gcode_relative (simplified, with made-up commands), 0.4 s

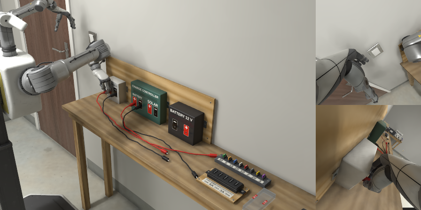R 613 35 930, 4 0 -100, -2 -100 0, 10, tips 16 37 134, 25 63 135, 7 63 135, -11 47 61. L 552 353 1278, 0 0 -100, -100 0 0, 104, tips 9 10 133, 25 -112 135, 6 -113 135, -11 -113 131. Base. Camera -543 -1644 1859, 62 64 -45, 73 -69 1

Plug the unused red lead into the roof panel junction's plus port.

T1 G91 G1 X13.5 Y0.6 Z0.6 A0.0 B0.0 C0.0 S0.0
T1 M100 (thumb) 5.1 17.7 -17.1
T1 M100 (index) -3.1 -11.3 -7.2
T1 M100 (middle) -0.7 -11.2 -8.2
T2 G91 G1 X-0.7 Y-0.1 Z0.3
M100 (base) -0.3 -0.1 0.0
